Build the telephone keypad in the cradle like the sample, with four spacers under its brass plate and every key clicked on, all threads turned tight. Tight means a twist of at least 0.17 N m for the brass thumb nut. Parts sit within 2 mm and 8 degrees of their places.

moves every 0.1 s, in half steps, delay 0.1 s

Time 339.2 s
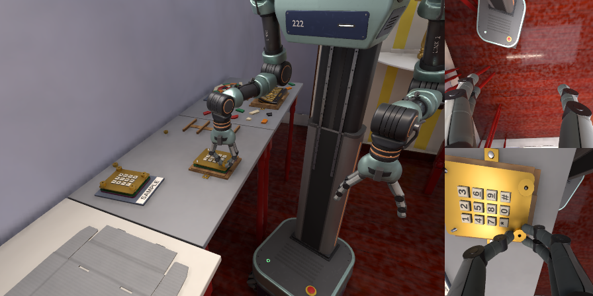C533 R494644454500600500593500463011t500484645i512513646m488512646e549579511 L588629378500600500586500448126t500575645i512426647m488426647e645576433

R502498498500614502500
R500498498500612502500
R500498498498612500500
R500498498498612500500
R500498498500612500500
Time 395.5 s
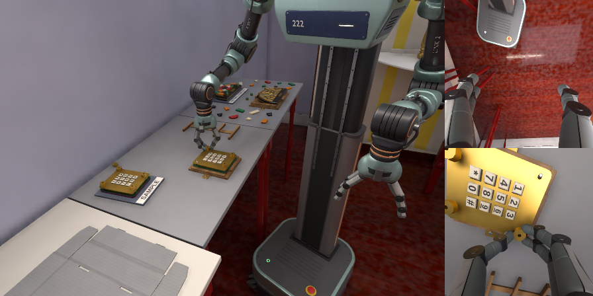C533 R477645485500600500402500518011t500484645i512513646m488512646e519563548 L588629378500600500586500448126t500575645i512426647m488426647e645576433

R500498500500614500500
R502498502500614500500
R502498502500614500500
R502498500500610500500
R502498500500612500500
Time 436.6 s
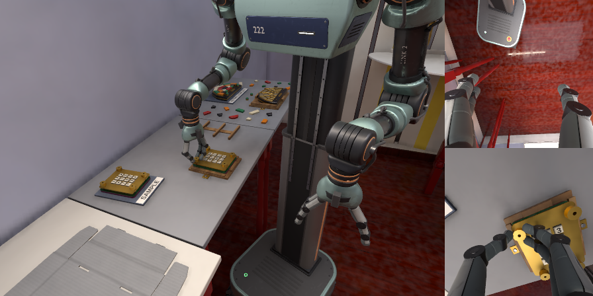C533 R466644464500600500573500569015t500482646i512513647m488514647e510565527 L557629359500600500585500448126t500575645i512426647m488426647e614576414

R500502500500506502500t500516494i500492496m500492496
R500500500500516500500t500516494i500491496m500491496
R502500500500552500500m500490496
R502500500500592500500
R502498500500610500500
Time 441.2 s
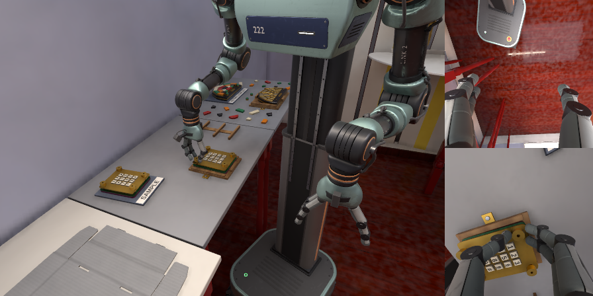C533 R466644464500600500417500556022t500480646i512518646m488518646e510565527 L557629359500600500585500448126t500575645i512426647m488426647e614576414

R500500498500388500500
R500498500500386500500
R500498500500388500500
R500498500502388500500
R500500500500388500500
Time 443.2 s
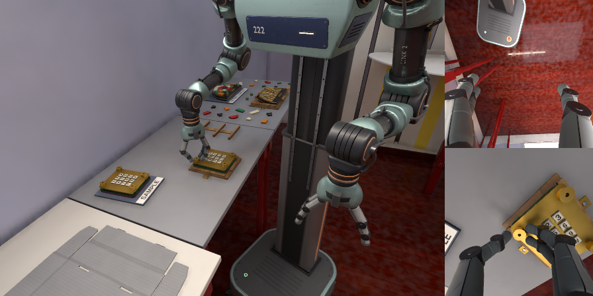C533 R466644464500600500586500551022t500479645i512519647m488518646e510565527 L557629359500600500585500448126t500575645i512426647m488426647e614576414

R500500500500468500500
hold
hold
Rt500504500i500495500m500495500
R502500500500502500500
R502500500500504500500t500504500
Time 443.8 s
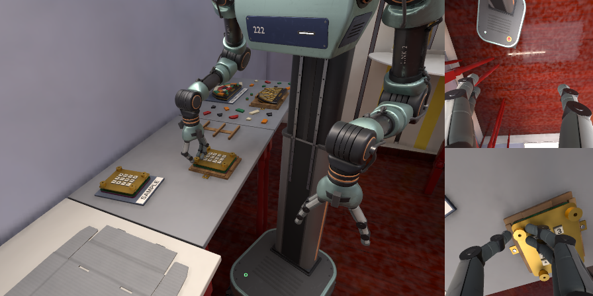C533 R466644464500600500571500570021t500480645i512518647m488518646e510565527 L557629359500600500585500448126t500575645i512426647m488426647e614576414

Rt500504500i500495500m500495500
R500500500500502500500t500501500i500499500m500499500
R500502500500504500500t500505498i500496498m500496498
R500502500500506500500t500510496i500493497m500493497
R500500500500516500500t500513495i500491496m500490496
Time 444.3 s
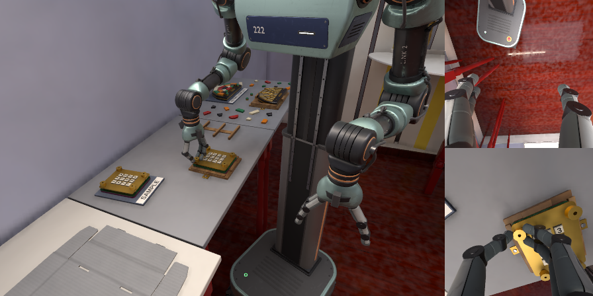C533 R466644464500600500573500568015t500483646i512514647m488514647e510565527 L557629359500600500585500448126t500575645i512426647m488426647e614576414

R500500500500552500500
R502500500500592500500i500491497
R502498500500608500500
R502498500500612500500
R502500498500612500500
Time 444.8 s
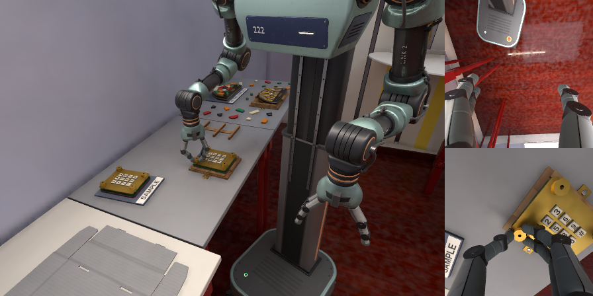C533 R466644464500600500599500515012t500484645i512513646m488513646e510565527 L557629359500600500585500448126t500575645i512426647m488426647e614576414

R500500498500614500500
R500498498500614500500
R500498498500612500500
R500500498500614500500
R500500498500612500500
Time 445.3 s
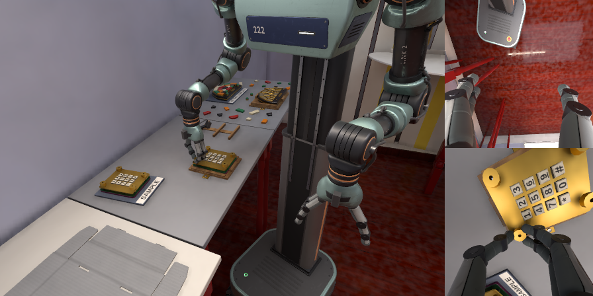C533 R466644464500600500553500415011t500484645i512513646m488513646e511566527 L557629359500600500585500448126t500575645i512426647m488426647e614576414

R500498498500614500500
R498498500500612502500
R498500500500614502500
R500500500500614500500
R498498500500614500500
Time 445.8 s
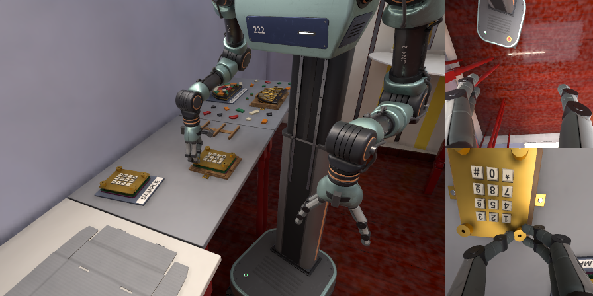C533 R466644464500600500460500408011t500484645i512513646m488513646e511565527 L557629359500600500585500448126t500575645i512426647m488426647e614576414

R498498500500612500500
R498500500500612500500
R498500502500610500500
R498498502500612500500
R498498502500612500500
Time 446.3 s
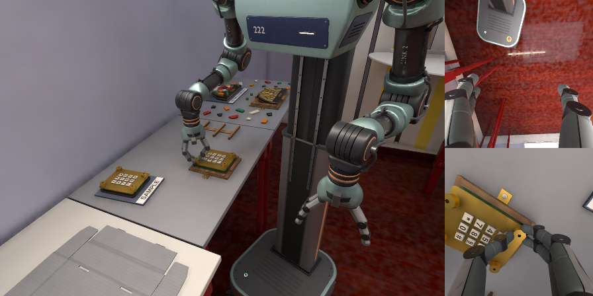C533 R467644464500600500400500492011t500484645i512512646m488512646e511566526 L557629359500600500585500448126t500575645i512426647m488426647e614576414

R500500502500614500500
R500500502500612502500
R499498504502612500500
R499498504500612500500
R499500504500614500500
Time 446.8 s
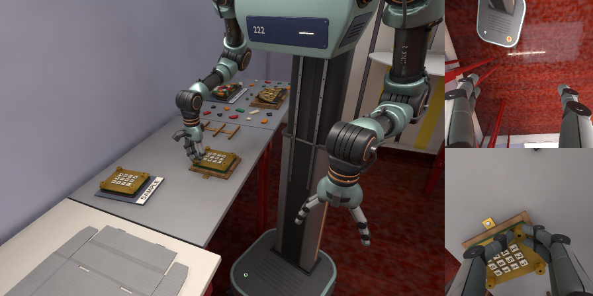C533 R466644464500600500453500588011t500484645i512512646m488512646e511565527 L557629359500600500585500448126t500575645i512426647m488426647e614576414

R499498504500612500500
R499498504500612500500t500513494i500493497
R502500502502578500500
R502498502502534500500
hold
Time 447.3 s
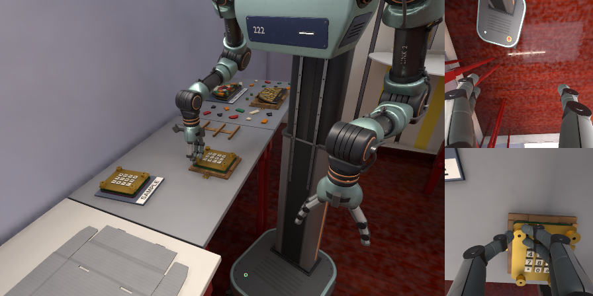C533 R466644464499600500537500593011t500484645i512512646m488513646e511566526 L557629359500600500585500448126t500575645i512426647m488426647e614576414

hold
R502498502500498500500t500511495i500494498m500492497
R502498502500496500500t500505498i500497499m500497499
R502496502500490500500t500499500i500501500m500501500
R502496502500480500500t500498500i500502500m500502500
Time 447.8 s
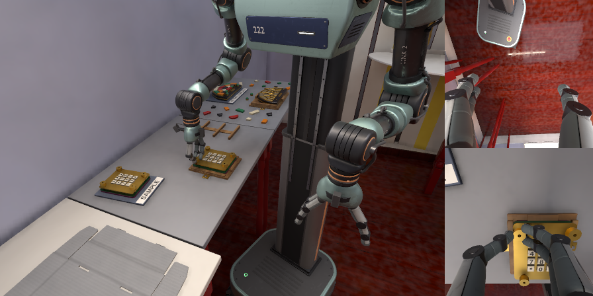C533 R466644464499600500538500593012t500483645i512512646m488513646e511566526 L557629359500600500585500448126t500575645i512426647m488426647e614576414

R502496502500444500500t500498500i500503500m500503500
R500496500500408500500t500498500i500503500m500503500
R500498500500390500500
R500498500500388500500
R502500500500390500500t500500499
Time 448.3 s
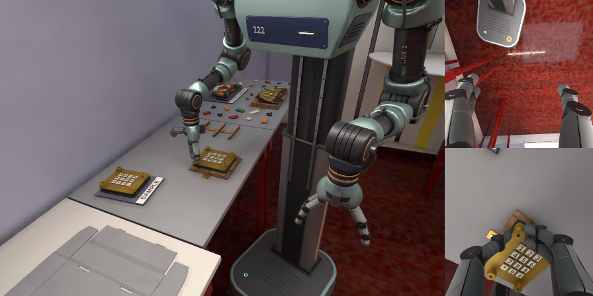C533 R466644464500600500458500591019t500480646i512516646m488516646e510565527 L557629359500600500585500448126t500575645i512426647m488426647e614576414

R502500500500386500500
R500498500500390500500
R500498500500386500500
R500498498500388500500
R500500500500388500500t500501501i500502500m500502500
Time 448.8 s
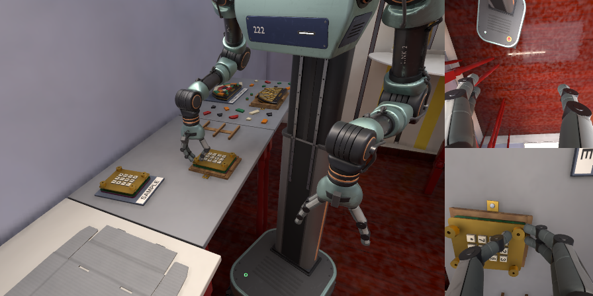C533 R466644464500600500401500517019t500480645i512516646m488517646e510565527 L557629359500600500585500448126t500575645i512426647m488426647e614576414

R500500500500388500500i500503500
R502498500500388500500
R502498500500386500500
R500498500500386500500t500499500
R500500500500386502500
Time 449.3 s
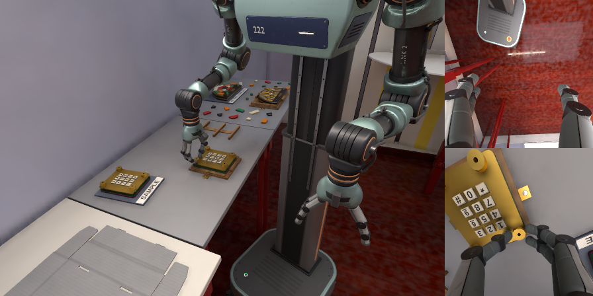C533 R466644464500600500438500422021t500481646i512519646m488518646e510565527 L557629359500600500585500448126t500575645i512426647m488426647e614576414

R500500500500390502500
R502498500500388500500
R500498498502388500500
R500498498502390500500
R502500500500388500500
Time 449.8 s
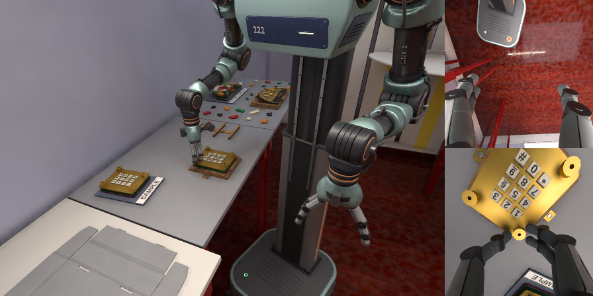C533 R466644464500600500548500412022t500480646i512519646m488518646e511565527 L557629359500600500585500448126t500575645i512426647m488426647e614576414

R500500500500388500500
R500498500500388500500
R500498500500388500500
R502500500500388500500
R502500500500386500500
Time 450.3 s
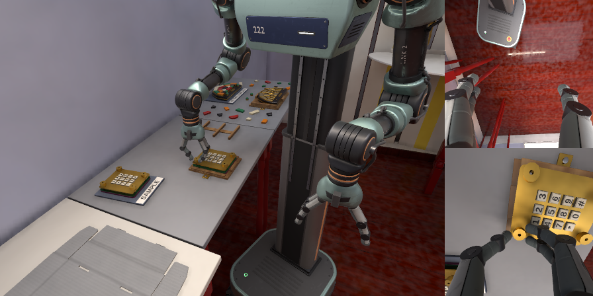C533 R466644464500600500600500500022t500480646i512519646m488518646e510565527 L557629359500600500585500448126t500575645i512426647m488426647e614576414

R502498500500388500500
R500498500500390500500
R500498500500422500500
R500500500500466500500
hold
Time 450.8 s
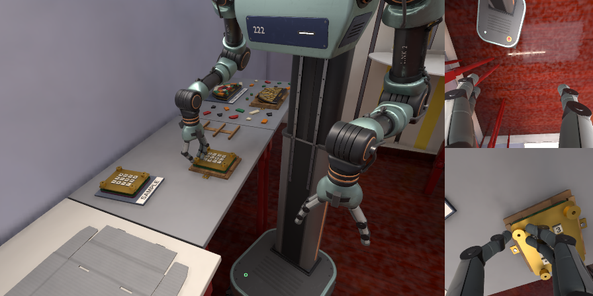C533 R466644464500600500572500570022t500480646i512519646m488518646e510565527 L557629359500600500585500448126t500575645i512426647m488426647e614576414

hold
R500498500500502502500t500502500i500499500m500499500
R500500500500504502500t500505500i500496500m500496500
R502502500500504500500t500505500
Rt500505500i500496500m500496500
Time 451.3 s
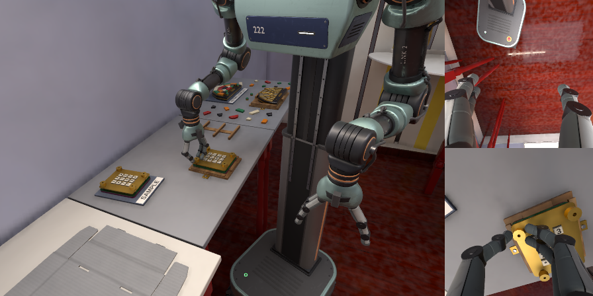C533 R466644464500600500572501570018t500482646i512517646m488517646e510565527 L557629359500600500585500448126t500575645i512426647m488426647e614576414

R502500500500502500500t500499499i500496500m500495500
R502502500500504500500i500496500m500500501
R502502500500506500500i500496501m500501500
R500500500500516500500i500496500
R500498500500554500500t500502500i500499500m500497499
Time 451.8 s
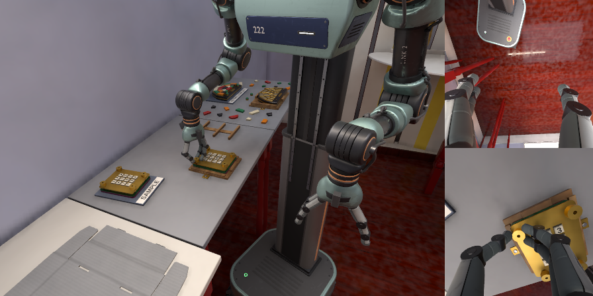C533 R466645464500600500575500566016t500481645i512512647m488515647e511565527 L557629359500600500585500448126t500575645i512426647m488426647e614576414

R500498500500592500500t500505499i500497498m500493498
R500498500500608500500t500506498i500497498
R500498498500610500500t500507498i500495498m500493498
R500498498500614500500t500508498i500495498
R500498500500614500500i500494498m500493498
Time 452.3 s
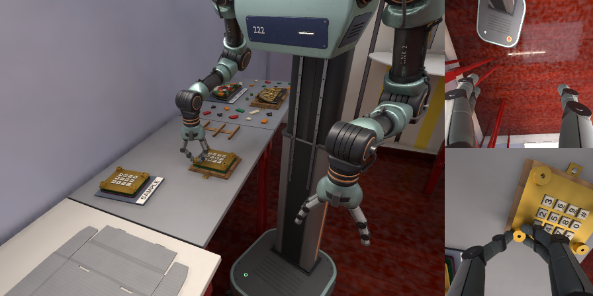C533 R466645464500600500598500483012t500483645i512511646m488513646e511565527 L557629359500600500585500448126t500575645i512426647m488426647e614576414

R500498500500612500500t500507497
R500498500500612500500t500507497m500492497
R500498500500612500500
R500498500500614500500t500507497i500493497m500491497
R498498500500612500500t500509496i500492496m500490496
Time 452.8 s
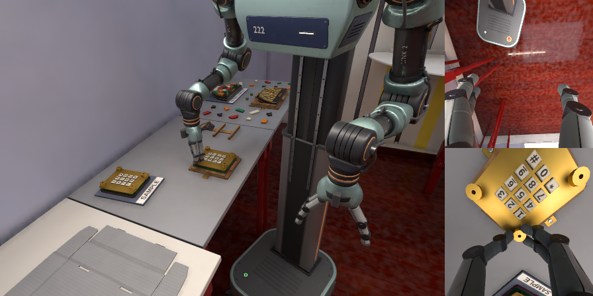C533 R467645464500600500532500405012t500484645i512511646m488513647e511566527 L557629359500600500585500448126t500575645i512426647m488426647e614576414

R498498500500612500500t500511496i500491496m500489496
R498498500500612500500
R498498502500610500500
R498498502500614502500
R500498502500614502500
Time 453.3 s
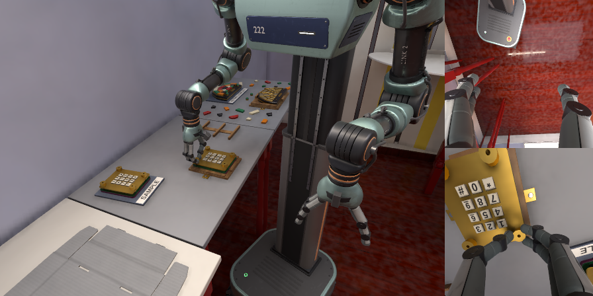C533 R466645464500600500425500433011t500483645i512511646m488512646e511566526 L557629359500600500585500448126t500575645i512426647m488426647e614576414

R500498502500612500500
R500498502500612500500
R500498502500612500500
R499498504500612500500
R499498504500612500500
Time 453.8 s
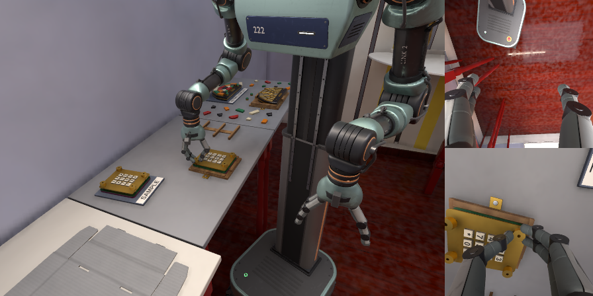C533 R466645464500600500403500523011t500483645i512510646m488512646e511566526 L557629359500600500585500448126t500575645i512426647m488426647e614576414

R502498502500614500500
R502498502500612500500
R502498502500614500500t500510496i500495498m500493497
R502498502500612500500t500509496
R502498502500614500500
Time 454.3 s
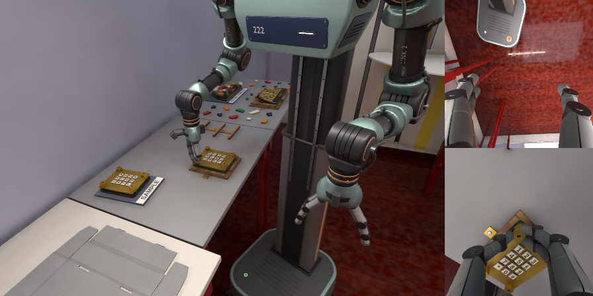C533 R466645464500600500473500596011t500483645i512510646m488512646e511566527 L557629359500600500585500448126t500575645i512426647m488426647e614576414

R502498502500612500500i500496498
R502498500500578500500t500508497i500496499m500494498
R502498500500532500500
hold
hold
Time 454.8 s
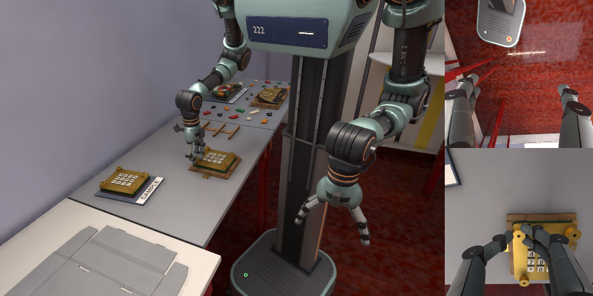C533 R466645464500600500540500592012t500483645i512511646m488512647e511565527 L557629359500600500585500448126t500575645i512426647m488426647e614576414

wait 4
R502496500500498500500t500505498i500497499m500496498
R502496500500496500500t500501500i500499500m500499500
R502496500500492500500t500499500i500501500m500501500
R502494500500482500500t500498500i500502500m500502500
R502494500500444500500t500497500i500504500m500504500
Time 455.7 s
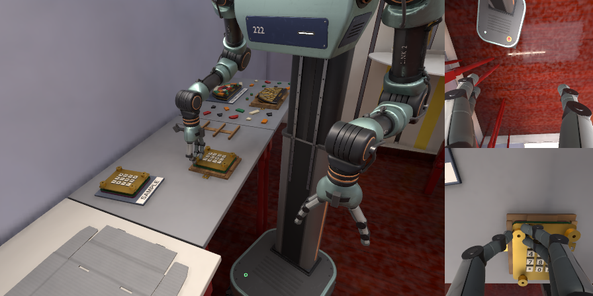C533 R466644464500600500536500593013t500482645i512511647m488513647e511565527 L557629359500600500585500448126t500575645i512426647m488426647e614576414

R502496500500406500500
R500498500500392500500
R500498498500390500500i500502500m500502500
R500500498500386500500t500501500i500504500m500503500
R500500500500388500500
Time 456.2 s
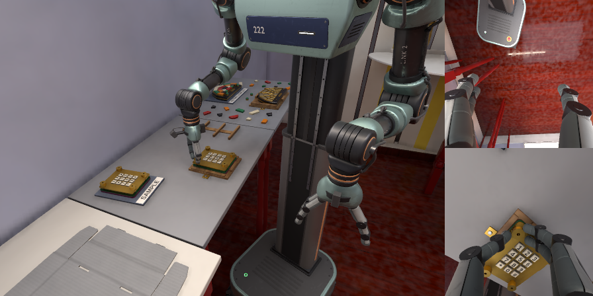C533 R467644464500600500458500591020t500479645i512515647m488517647e511565527 L557629359500600500585500448126t500575645i512426647m488426647e614576414

R500498500500388500500
R500498500500388500500
R500498500500388500500
R500500500500386500500
R502500500500388500500
